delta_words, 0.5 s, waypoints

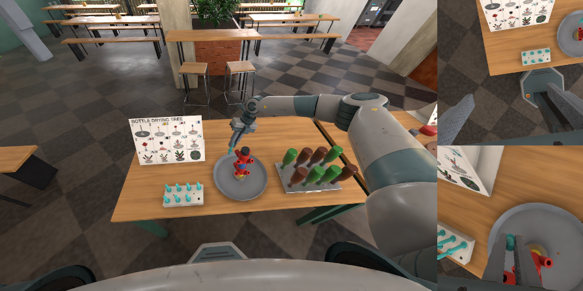R 77 621 523, -34 94 -10, 91 35 23, 14. L -385 93 288, 0 100 0, 100 0 7, 128. Base. Camera 816, 0 77 64, 100 0 0

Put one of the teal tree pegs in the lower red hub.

R right 115 down 25 away 5 tipnear 8 ccw 8 tipleft 13 close 13 B500500500
